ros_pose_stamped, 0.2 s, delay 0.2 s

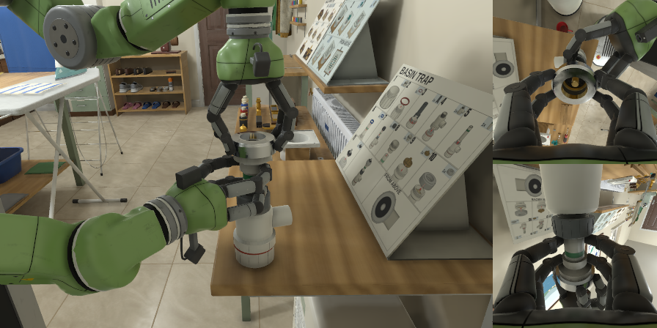R 389 31 157, 73 68 0, -68 73 0, 25, tips 19 -21 145, 18 20 145, -18 24 146, -18 -25 146. L 393 35 215, 0 0 -100, -100 -6 0, 56, tips 19 36 146, 18 -36 146, -18 -36 146, -18 35 146. Base. Camera 348 -464 394, 6 91 -40, 100 -8 -3
right_pose: {position: {x: 0.3887, y: 0.0307, z: 0.1574}, orientation: {x: -0.258, y: 0.657, z: 0.258, w: 0.660}}
right_gripper: {position: 0.0247}
right_thumb: {thumb_x: 0.0185, thumb_y: -0.0211, thumb_z: 0.1446}
right_index: {index_x: 0.0184, index_y: 0.0196, index_z: 0.1445}
right_middle: {middle_x: -0.0184, middle_y: 0.0242, middle_z: 0.1456}
right_ring: {ring_x: -0.0184, ring_y: -0.0254, ring_z: 0.1456}
left_pose: {position: {x: 0.3933, y: 0.0350, z: 0.2148}, orientation: {x: -0.729, y: 0.684, z: -0.002, w: 0.001}}
left_gripper: {position: 0.0556}
left_thumb: {thumb_x: 0.0189, thumb_y: 0.0355, thumb_z: 0.1459}
left_index: {index_x: 0.0184, index_y: -0.0360, index_z: 0.1461}
left_middle: {middle_x: -0.0184, middle_y: -0.0364, middle_z: 0.1460}
left_ring: {ring_x: -0.0184, ring_y: 0.0350, ring_z: 0.1459}
base: {forward: 0.0000, left: 0.0000, turn_left: 0.000}

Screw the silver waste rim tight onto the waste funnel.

right_pose: {position: {x: 0.3886, y: 0.0309, z: 0.1579}, orientation: {x: -0.259, y: 0.656, z: 0.258, w: 0.660}}
right_gripper: {position: 0.0097}
right_thumb: {thumb_x: 0.0184, thumb_y: 0.0066, thumb_z: 0.1308}
right_index: {index_x: 0.0184, index_y: -0.0192, index_z: 0.1221}
right_middle: {middle_x: -0.0184, middle_y: -0.0198, middle_z: 0.1212}
right_ring: {ring_x: -0.0184, ring_y: 0.0196, ring_z: 0.1196}
left_pose: {position: {x: 0.3931, y: 0.0343, z: 0.2122}, orientation: {x: -0.355, y: 0.935, z: -0.003, w: 0.001}}
left_gripper: {position: 0.0405}
left_thumb: {thumb_x: 0.0180, thumb_y: 0.0094, thumb_z: 0.1388}
left_index: {index_x: 0.0184, index_y: 0.0025, index_z: 0.1327}
left_middle: {middle_x: -0.0184, middle_y: 0.0016, middle_z: 0.1340}
left_ring: {ring_x: -0.0184, ring_y: -0.0026, ring_z: 0.1329}
base: {forward: 0.0001, left: -0.0001, turn_left: 0.000}
